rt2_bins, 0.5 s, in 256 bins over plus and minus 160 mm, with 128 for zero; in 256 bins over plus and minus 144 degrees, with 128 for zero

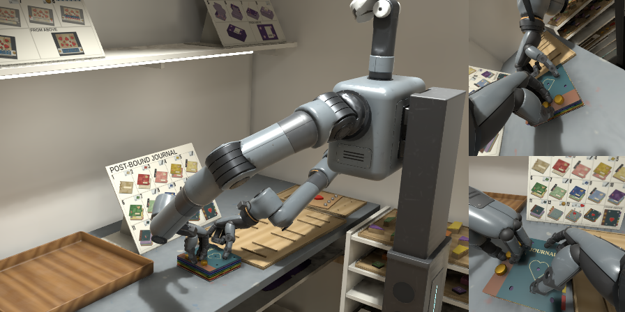R 449 182 46, 9 51 -85, 97 -23 -4, 55, tips 19 -3 123, 28 93 125, 6 44 74, -13 41 65. L 454 268 48, 0 -5 -100, -1 100 -5, 9, tips 18 -36 122, 25 -59 123, 6 -64 123, -13 -40 64. Base. Camera -516 1480 806, 55 -79 -27, -82 -58 3

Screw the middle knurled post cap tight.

0 128 128 128 128 128 128 116 128 128 128 128 128 128 128 128 128 128 128 128 129 128 130 128 128 87 227 125 152 140 129 116 132 128 117 133 128 128 129 128 128 128
